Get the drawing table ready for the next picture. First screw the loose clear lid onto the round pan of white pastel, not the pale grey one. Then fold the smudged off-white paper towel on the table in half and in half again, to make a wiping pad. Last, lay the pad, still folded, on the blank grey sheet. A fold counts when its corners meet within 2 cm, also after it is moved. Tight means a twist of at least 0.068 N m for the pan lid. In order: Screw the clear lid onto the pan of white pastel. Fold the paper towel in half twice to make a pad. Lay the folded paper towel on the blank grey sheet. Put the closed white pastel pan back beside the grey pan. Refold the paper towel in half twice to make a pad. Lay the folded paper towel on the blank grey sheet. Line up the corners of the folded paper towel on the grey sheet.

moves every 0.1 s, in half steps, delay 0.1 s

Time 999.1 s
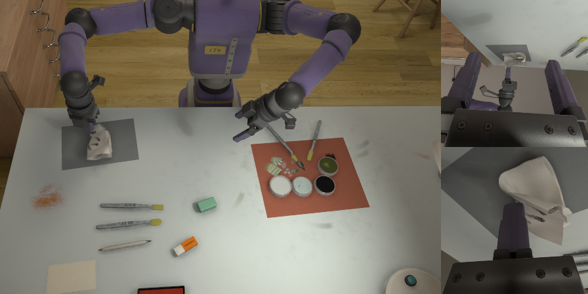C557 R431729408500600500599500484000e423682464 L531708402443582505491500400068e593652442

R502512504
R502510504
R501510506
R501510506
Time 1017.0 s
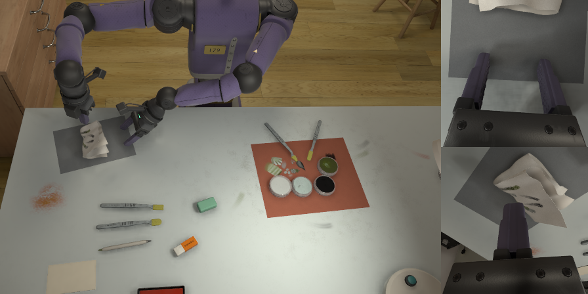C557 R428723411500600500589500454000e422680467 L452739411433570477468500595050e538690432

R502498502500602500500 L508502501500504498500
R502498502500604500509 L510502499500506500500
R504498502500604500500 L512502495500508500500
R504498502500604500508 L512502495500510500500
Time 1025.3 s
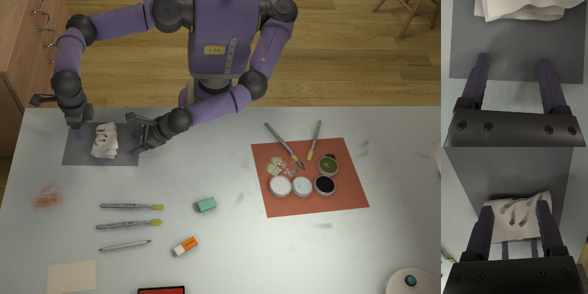C557 R427725405500600500497500600044e424684461 L459738404426567499499500600050e543696431

L484490501498496518500
L480496500500496520500
L486502501501498514500
L496506504
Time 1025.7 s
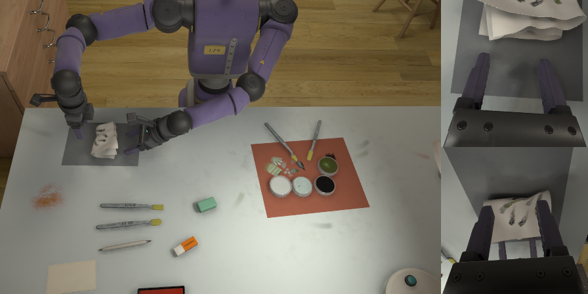C557 R427725405500600500497500600044e424684461 L455737403418558498497500600050e541700433

L502506504
L504504504
L504502504
hold
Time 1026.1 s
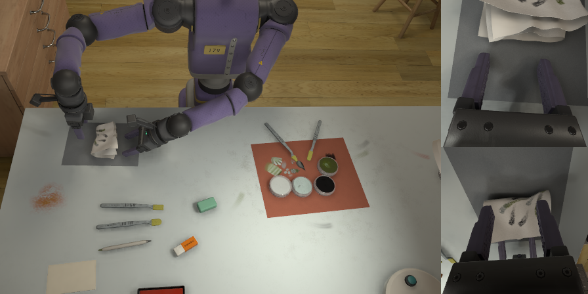C557 R427724405500600500497500600044e424684461 L454738403418557497497500600050e540701434

hold
R508498501500500500497
R518498500500500500491
R530500497
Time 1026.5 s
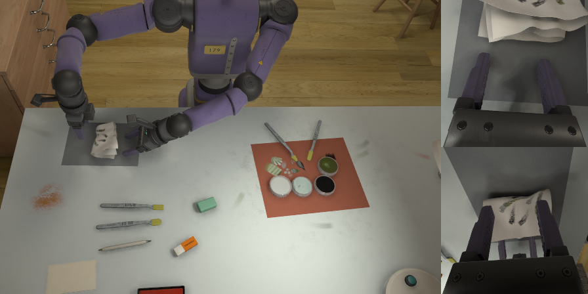C557 R429724404500600500497500600043e424685460 L454738403418557497497500600050e540701434

R541500495500500500485
R545500494
R547500494500500500496
R541504495
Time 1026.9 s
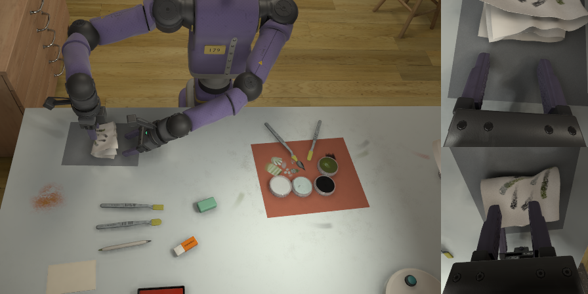C557 R438725403500600500497500600024e426687457 L454738403418557497497500600050e540701434

R532508497
R522512500
R512516501
R508518503
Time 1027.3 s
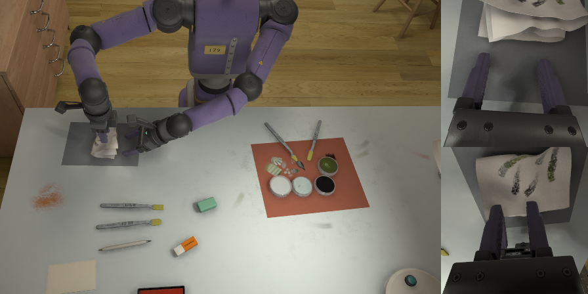C557 R443728402500600500497500600024e427689455 L454738403418557497497500600050e540701434

R508518503
R508516503
R510516505
R508516505
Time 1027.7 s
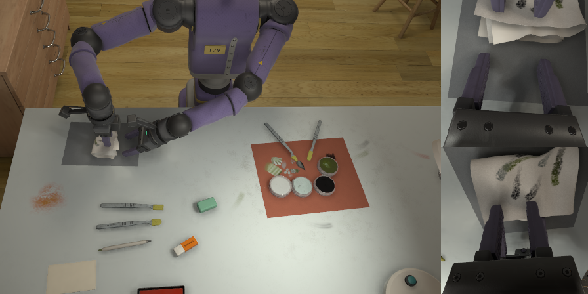C557 R444732402500600500497500600024e427690455 L454738403418557497497500600050e540701434

R506516503
R506514503
R506510503
R504508502
